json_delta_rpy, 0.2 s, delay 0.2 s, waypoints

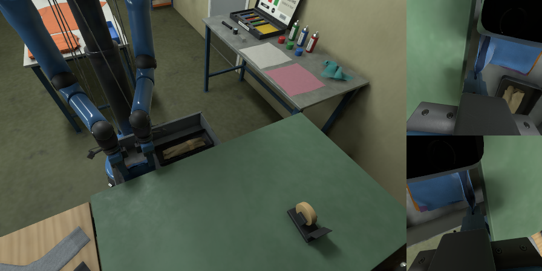R 556 -79 173, 33 5 -94, 94 -2 33, 3. L 558 42 174, 33 -5 -94, -94 -1 -33, 3. Base. Camera 1111 28 1007, -56 28 -78, 43 90 2

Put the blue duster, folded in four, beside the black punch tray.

{"right": {"position": {"x": -11.2, "y": -0.3, "z": -25.0}, "rotation": {"roll": 0.0, "pitch": 0.1, "yaw": 0.0}, "grip": 0.00}, "left": {"position": {"x": -11.2, "y": -0.3, "z": -25.0}, "rotation": {"roll": 0.0, "pitch": 0.1, "yaw": 0.0}, "grip": 0.00}, "base": {"forward": 0.0, "left": 0.5, "turn_left": 0.0}}
